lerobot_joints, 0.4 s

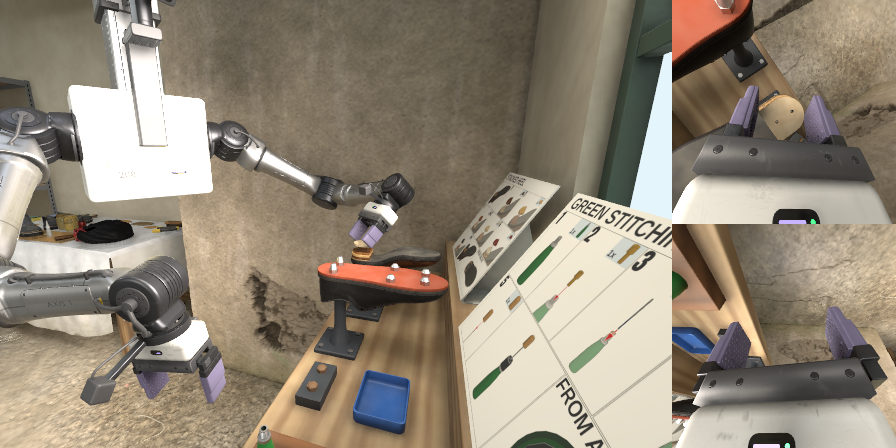R joints 47 18 -53 77 51 -90 95, 576 -95 102, 2 14 -99, -79 -61 -10, 94. L joints 30 54 -20 84 102 -101 93, 477 404 227, -15 -68 -72, -98 22 0, 57. Torso joints 395. Base. Camera 1036 -186 456, -73 64 -23, 66 75 0
{"right_j1.pos": 46.9, "right_j2.pos": 17.7, "right_j3.pos": -53.3, "right_j4.pos": 76.9, "right_j5.pos": 51.0, "right_j6.pos": -90.3, "right_j7.pos": 95.1, "right_grip.pos": 100, "left_j1.pos": 30.0, "left_j2.pos": 54.2, "left_j3.pos": -19.9, "left_j4.pos": 84.1, "left_j5.pos": 102.4, "left_j6.pos": -101.5, "left_j7.pos": 93.2, "left_grip.pos": 61, "t1.pos": 394.5, "forward.pos": 0.0, "left.pos": 0.0, "turn_left.pos": 0.0}

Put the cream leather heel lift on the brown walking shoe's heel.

{"right_j1.pos": 46.9, "right_j2.pos": 17.7, "right_j3.pos": -53.3, "right_j4.pos": 76.9, "right_j5.pos": 51.0, "right_j6.pos": -90.3, "right_j7.pos": 95.1, "right_grip.pos": 100, "left_j1.pos": 29.5, "left_j2.pos": 54.0, "left_j3.pos": -20.4, "left_j4.pos": 83.4, "left_j5.pos": 102.0, "left_j6.pos": -100.7, "left_j7.pos": 92.1, "left_grip.pos": 50, "t1.pos": 394.3, "forward.pos": -0.2, "left.pos": -0.1, "turn_left.pos": 0.0}
